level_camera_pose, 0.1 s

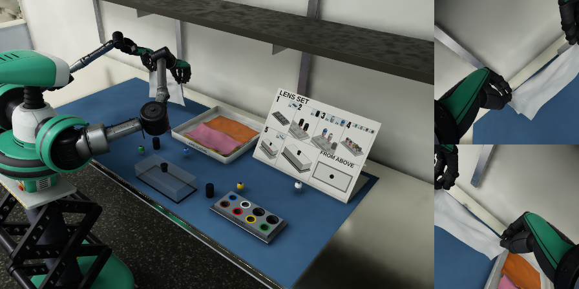R -172 700 1584, 8 98 20, 51 -21 84, 0, tips 16 39 125, 20 52 126, 4 51 126, -13 47 122, -28 49 109. L -319 702 1717, 17 98 11, -76 20 -62, 0, tips 16 -45 122, 21 -59 125, 4 -59 125, -12 -53 122, -27 -55 109. Base. Camera 906, 0 55 83, 100 0 0
R457675646508598520551479584000t500500500i500500500m500500500r500500500l500500500 L420675679517598511424520438000t500500500i500500500m500500500r500500500l500500500 B500500500

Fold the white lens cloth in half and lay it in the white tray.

Rt501522491i499488495m500494496 Lt501490496i500508497m500505498r500499500 B502440500
